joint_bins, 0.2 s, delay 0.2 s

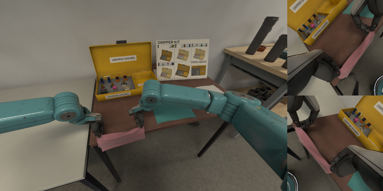R joints 76 32 -75 107 60 -85 60, 468 -83 38, -37 0 -93, 91 21 -36, 0, tips 15 43 122, 22 55 125, 4 54 124. L joints 99 36 -104 109 71 -66 68, 467 109 38, -36 0 -93, -91 20 35, 0, tips 16 -43 122, 22 -54 125, 4 -53 123. Torso joints 255. Base. Head -14 41. Camera 171 -21 497, 73 -19 -66, -25 -97 0

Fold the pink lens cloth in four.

131 122 128 109 131 133 116 0 128 128 128 128 128 128 128 128 128 126 121 129 108 136 131 113 0 128 128 128 128 128 128 128 128 128 129 128 128 128 128 128
